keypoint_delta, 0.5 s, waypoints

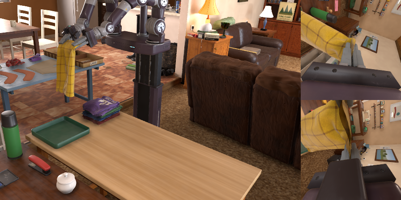R -480 387 1614, -36 38 -86, -24 -92 -31, 7. L -392 379 1549, -72 37 -59, -23 -93 -30, 7. Base. Camera 1711, 2 40 91, 100 -5 0

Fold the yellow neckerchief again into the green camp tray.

R500541500499496499501504502 L500541500501504502499496499 B500500500
